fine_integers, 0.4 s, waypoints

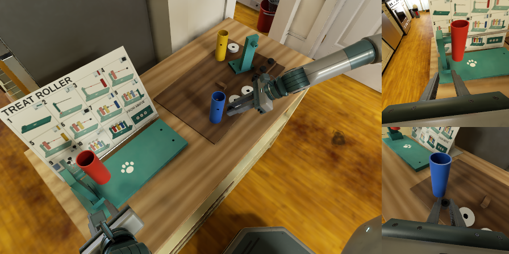R 614 -263 904, 57 44 -70, 61 -79 0, 24. L 627 313 988, 74 -1 -67, -1 -100 0, 40. Base. Camera 358 244 1623, 37 -40 -84, -73 -68 0
61381,-26321,90439,-25399,-8601,-10732,2419,62701,31263,98821,28674,-165,12718,3974,0,0,0

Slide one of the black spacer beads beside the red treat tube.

58853,-23441,96252,-25389,-6029,-9812,0,62650,31248,98865,28647,-293,12714,3974,-3,5,4
